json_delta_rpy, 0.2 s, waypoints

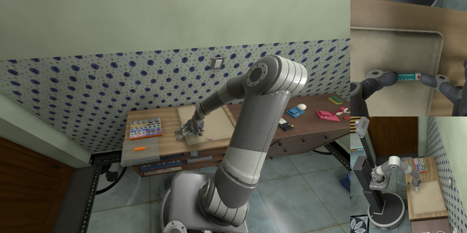R 480 68 867, -3 12 -99, -24 96 12, 41, tips 0 -33 158, 30 111 168, 0 31 160, -30 110 168. Base. Camera 16 162 1651, 62 4 -78, 7 -100 0

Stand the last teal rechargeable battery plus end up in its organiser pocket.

{"arm": {"position": {"x": -1.1, "y": -3.9, "z": -0.1}, "rotation": {"roll": 0.0, "pitch": 0.0, "yaw": -15.5}, "grip": 0.17, "thumb": {"thumb_x": 0.0, "thumb_y": 1.3, "thumb_z": -0.5}, "index": {"index_x": 0.0, "index_y": 0.2, "index_z": -0.6}, "middle": {"middle_x": 0.0, "middle_y": -3.3, "middle_z": -1.9}, "ring": {"ring_x": 0.0, "ring_y": 0.8, "ring_z": -0.1}}, "base": {"forward": 0.5, "left": 0.0, "turn_left": 0.0}}
